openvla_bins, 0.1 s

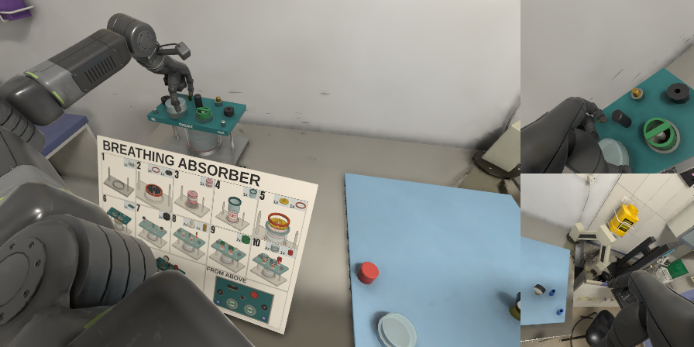R 537 83 5, 0 70 71, 66 -53 53, 96, tips 15 -12 123, 21 106 124, 4 106 125, -13 107 122, -28 104 102. L -224 -217 720, 0 71 71, -27 68 -68, 51, tips 22 -1 124, 15 -90 125, 6 -43 74, -10 -41 66, -21 -39 60. Base. Head 41 45. Camera 546, 0 -70 -71

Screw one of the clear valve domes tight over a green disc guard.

128 128 128 128 128 128 255 128 128 128 128 128 128 128 128 128 128 128 128 128 128 128 125 132 126 128 128 128 142 127 127 128 128 128 128 128 128 128 128 128 128 128 128 128 128 128 128 128 128
